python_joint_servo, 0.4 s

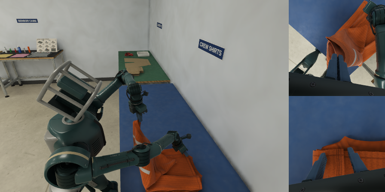R joints 83 -13 -110 33 -100 49 -139, 666 84 885, 51 13 -85, 26 -97 0, 50. L joints 124 30 -88 111 -65 101 -66, 362 93 1175, 14 9 -99, 53 -85 0, 2. Torso joints 404. Base. Camera 285 -693 1756, 11 87 -47, 99 -12 1
right.servo_j([1.450, -0.232, -1.911, 0.577, -1.743, 0.851, -2.419])
right.gripper.move(0.050)
left.servo_j([2.156, 0.527, -1.535, 1.934, -1.130, 1.756, -1.151])
left.gripper.move(0.002)
torso.move(0.404)
base.move(0.000, 0.000, 0.000)

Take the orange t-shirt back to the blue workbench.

right.servo_j([1.427, -0.249, -1.912, 0.538, -1.742, 0.838, -2.439])
left.servo_j([2.156, 0.527, -1.536, 1.932, -1.129, 1.757, -1.152])
left.gripper.move(0.000)
